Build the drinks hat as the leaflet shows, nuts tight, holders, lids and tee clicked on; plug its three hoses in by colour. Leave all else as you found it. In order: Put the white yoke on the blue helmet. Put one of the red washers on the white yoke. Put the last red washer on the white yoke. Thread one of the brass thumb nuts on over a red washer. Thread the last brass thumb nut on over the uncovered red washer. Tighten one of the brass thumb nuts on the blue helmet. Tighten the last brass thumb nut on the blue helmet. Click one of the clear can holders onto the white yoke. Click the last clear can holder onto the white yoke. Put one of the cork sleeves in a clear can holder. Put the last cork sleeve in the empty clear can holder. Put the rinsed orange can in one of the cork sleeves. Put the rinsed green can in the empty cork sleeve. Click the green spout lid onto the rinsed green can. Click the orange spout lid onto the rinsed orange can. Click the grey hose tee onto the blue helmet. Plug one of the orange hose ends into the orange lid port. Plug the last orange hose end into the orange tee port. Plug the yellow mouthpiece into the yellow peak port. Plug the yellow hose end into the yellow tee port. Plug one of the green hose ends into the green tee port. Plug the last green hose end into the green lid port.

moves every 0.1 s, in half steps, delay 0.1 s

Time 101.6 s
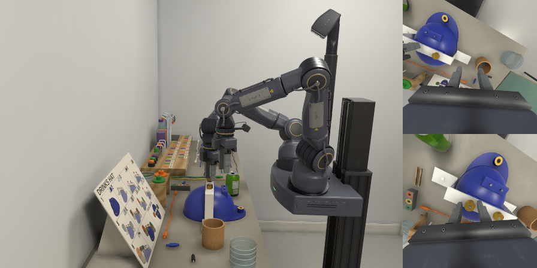C513 R512628603501600498555498417034e539549674 L524601551500600499534499406038e593512531

hold
R502498502500500500466
hold
R502498500
hold
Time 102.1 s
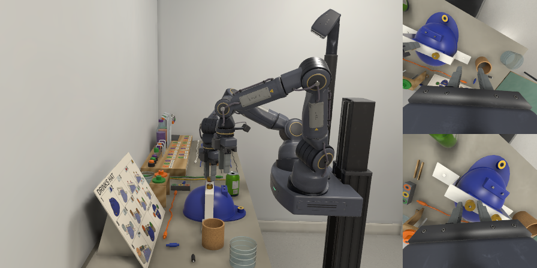C513 R512629603500600498559499420029e539550675 L524601551500600499534499406038e593512531

hold
hold
R502498500500508500500
R502498500500544500500e500498498
R502498500500584498500
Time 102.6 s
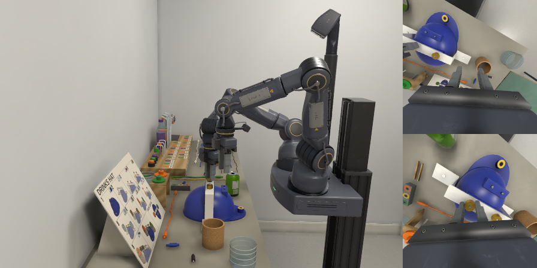C513 R512629603500600499558499418024e539549675 L524601551500600499534499406038e593512531

R502498502500608498500
R502498502500610498500
R502498502500612500500
R502498502500612498500
R502498502500612498500e510482487
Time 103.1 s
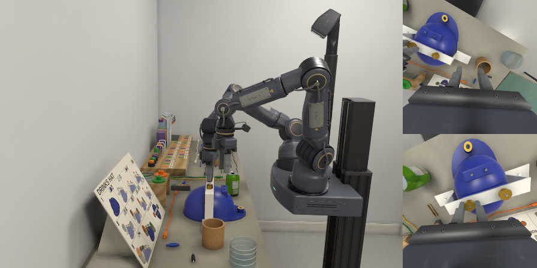C513 R512629603500600498465499406024e541544672 L524601551500600499534499406038e593511531

R502498502500610498500
R502498502500610498500
R502498502500608498500
R502498502500610498500
R502498502500612498500
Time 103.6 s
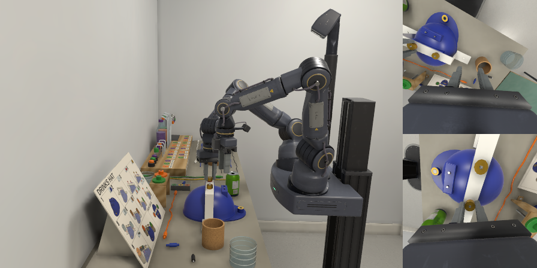C513 R512629603500600498402500478024e545538668 L524601551500600499534499406038e593512531

R502498502500612498500
R504500503500610498500e513486482
R504500503501608496500
R504500503499610496500
R504500503499608496500
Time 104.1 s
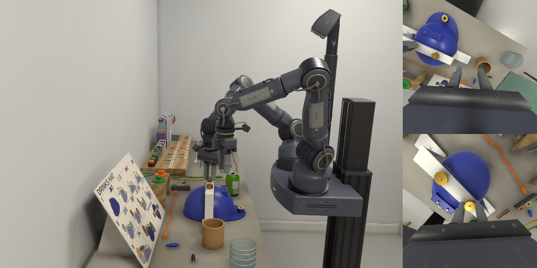C513 R512629603500600499429501570024e549533662 L524601551500600499534499406038e593512531

R504500503498610498500
R504500503498612498500
R504500503498610498500
R504500501498610498500
R504500501498610498500
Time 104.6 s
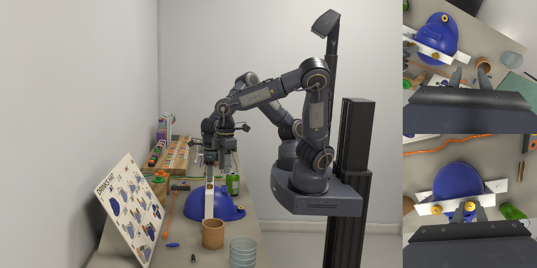C513 R512629603500600499519501598024e554528655 L524601551500600499534499406038e593512531

R504500501498610498500e514492476
R504500501498610498500
R504500501498612498500
R504500501500610498500
R504500501501608496500
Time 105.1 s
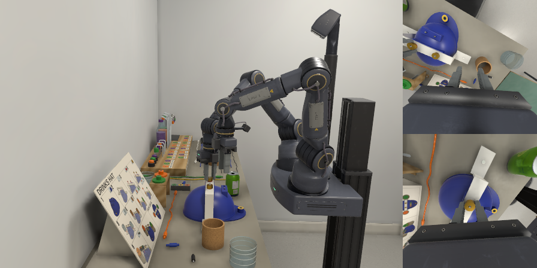C513 R512629603500600498589501546024e559525648 L523601551500600499534499406038e593512531

R504500501501604496510
R502498500500568498500
hold
hold
hold
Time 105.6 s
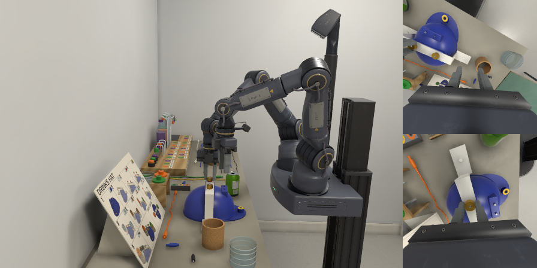C513 R512629603500600499598500479033e564524641 L524601551500600499534499406038e593512531

hold
hold
hold
R504500503
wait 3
R502498502500456500500
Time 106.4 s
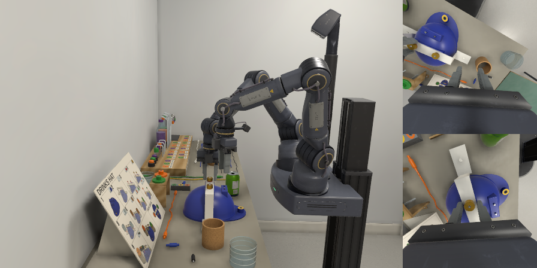C513 R512629603500600499598500479034e563524641 L524601551500600499534499406038e593512531

R502498502500412502500
R500498502498390502500
R502498502500390502500e474510538
R502498502500390502500
R502498502500392502500
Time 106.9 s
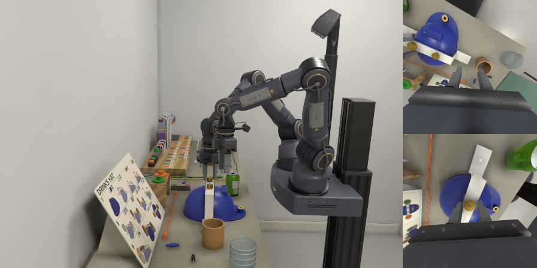C513 R512629603500600499588500548034e559525648 L524601551500600499534499406038e593512531

R502498502500390502500
R502498500500390502500
R502500500500392502500
R502498502500390502500
R502498502500390502500
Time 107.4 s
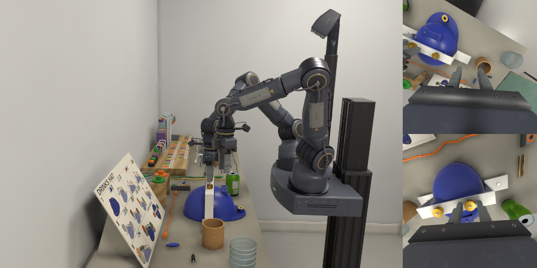C513 R512629603500600498509502600034e554528655 L524601551500600499534499406038e593512531

R504498503500390502500
R502500500500390502500e477524529
R502500500500392502500
R502498502500392502500
R502498502500388502500
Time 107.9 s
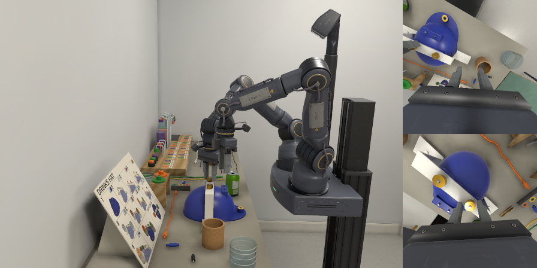C513 R512629603500600498422501563034e549533662 L524601551500600499534499406038e593512531

R502500502500388502500
R502500502500390502500
R502498500500390502500
R504498501500392502500e481526519
R502498500500390502500
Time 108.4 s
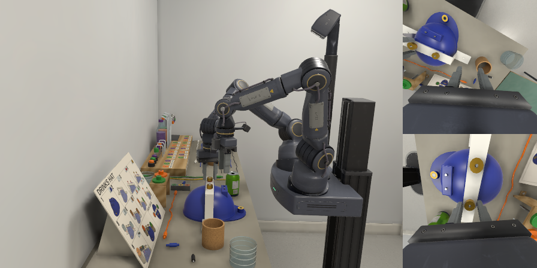C513 R512629603501600498405500469034e545538668 L524601551500600499534499406038e593512531

R502498502500390502500
R502500502500390502500
R504498503499390504500
R502498500499390504500e487528516
R502498500500390502500
